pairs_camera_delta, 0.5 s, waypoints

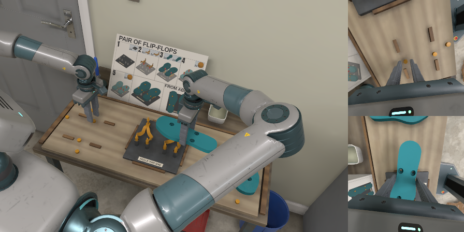R 50 71 1102, -8 68 73, -45 63 -64, 70. L -341 1 1222, -8 68 73, -45 63 -63, 30. Base. Camera 978, 9 -68 -73

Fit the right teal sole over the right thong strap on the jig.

R: position x=-17 y=-3 z=+0 rotation rx=-1.8 ry=+16.5 rz=+17.8 grip=-1 | L: position x=+0 y=+0 z=+0 | base forward=+0 left=+0 turn_left=+0.0
